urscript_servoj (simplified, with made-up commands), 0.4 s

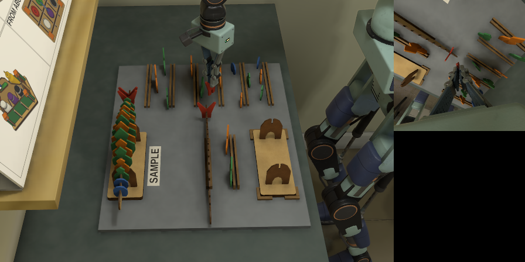R joints -5 36 -3 103 2 41 -42, 525 26 130, 0 0 -100, 69 -72 0, 3. Torso joints 403. Base. Camera 672 1150 1097, -6 -69 -72, -99 10 -1
servoj([-0.0921, 0.6265, -0.0481, 1.7929, 0.0354, 0.7218, -0.7360])
rq_move(249)
set_torso([0.403])
set_base([0.000, 0.000, 0.0000])

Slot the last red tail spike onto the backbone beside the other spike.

servoj([-0.1977, 0.6171, -0.1219, 1.7506, 0.0938, 0.7784, -0.4255])
rq_move(255)
set_base([0.000, 0.000, -0.0001])
